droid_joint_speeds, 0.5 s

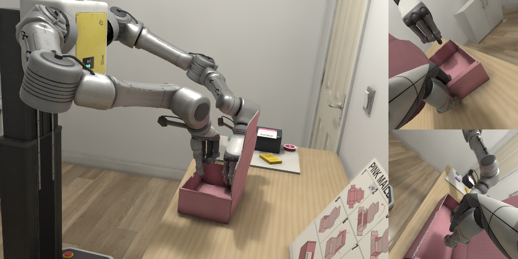R joints 52 67 -65 119 84 -43 -27, 575 -197 116, 14 0 -99, 14 99 2, 0, tips 13 20 135, 21 35 112, 6 31 98, -10 28 95. L joints 64 25 -73 80 88 -49 -38, 644 -60 32, 6 0 -100, 9 100 0, 5, tips 17 -40 133, 25 -61 134, 7 -61 134, -11 -62 130. Torso joints 811. Base. Camera 753 -1254 559, -19 94 -30, 97 23 9

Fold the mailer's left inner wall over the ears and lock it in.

[-0.04, -0.09, 0.01, 0.09, 0.02, 0.07, -0.07, 1.00, 0.000, 0.000, 0.000, 0.000, -0.004, -0.017, 0.000, 0.003, -0.018, -0.001, 0.003, -0.017, -0.02, 0.05, -0.03, 0.11, -0.12, 0.06, 0.18, 1.00, 0.000, 0.000, 0.000, 0.000, 0.000, 0.000, 0.000, 0.000, 0.000, 0.000, 0.000, 0.000, 0.000, 0.000, 0.000, 0.000]
